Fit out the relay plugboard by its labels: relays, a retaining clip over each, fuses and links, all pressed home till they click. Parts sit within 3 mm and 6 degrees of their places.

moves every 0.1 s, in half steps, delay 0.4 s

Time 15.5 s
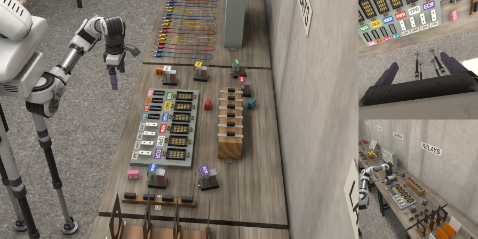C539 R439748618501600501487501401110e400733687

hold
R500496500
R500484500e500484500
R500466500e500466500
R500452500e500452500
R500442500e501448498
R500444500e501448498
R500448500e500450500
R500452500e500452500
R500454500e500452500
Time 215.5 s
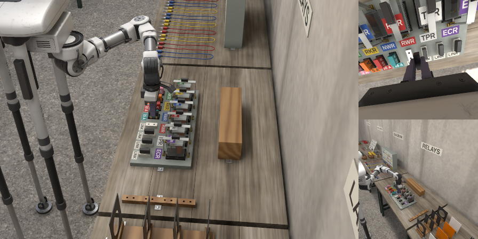C539 R470794625500600500491500400014e453742714

hold
hold
hold
hold
R501506498
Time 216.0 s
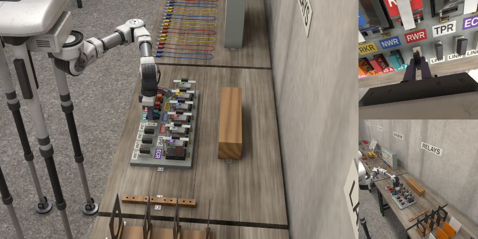C539 R468806632500600500491500400014e447749720

R500512500
R500518500500498500500
R500520500
R498528499
R500536500
R500540500
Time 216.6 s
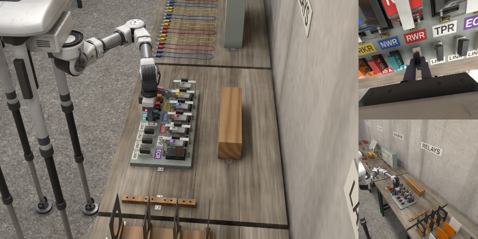C539 R468808632500600500491500400014e447750720

R500534500
R498536499
R498532499
R500518500
R500502500
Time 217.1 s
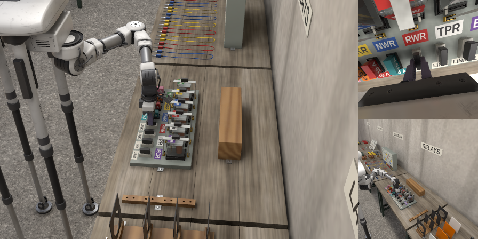C539 R468813632500600500492500400014e447752720

R500498500
R500496500
hold
hold
hold
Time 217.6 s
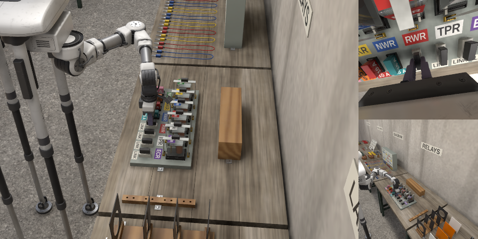C539 R468813632500600501492501400014e447752720

R500496500500500500516
hold
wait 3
R500502500
hold
hold
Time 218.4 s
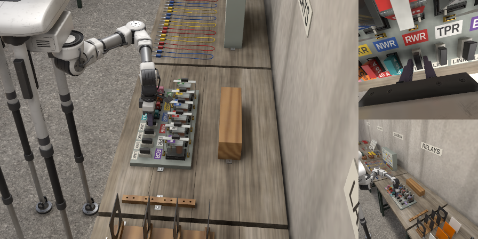C539 R468812632500600500492500400030e447752720

hold
R500482500
R500462500
R500436500e502476501
R500420500500500500540
R502402501
R502394501
R502398501
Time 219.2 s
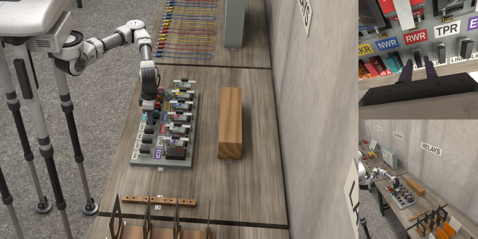C539 R468809632500600500492500400030e447750720

R500412500
R502436501
R500458500
R500478500
R500492500
